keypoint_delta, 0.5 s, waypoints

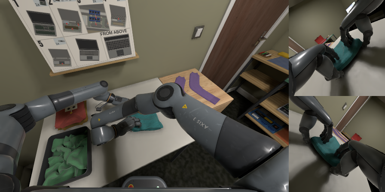R -73 612 295, 27 94 22, 74 -34 58, 41, tips 17 18 124, 26 76 125, 6 75 125, -15 75 121. L -105 613 400, 34 94 -3, -93 34 9, 40, tips 17 -19 123, 26 -76 125, 6 -76 125, -15 -75 121. Base. Head 0 49. Camera 639, 0 75 66, 100 0 0

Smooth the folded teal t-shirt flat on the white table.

R494499499496501497503498502t500498500i500500500m500500500r500499500 L493500498496501500505497499t500504500i500500500m500500500r500500500 B500500500
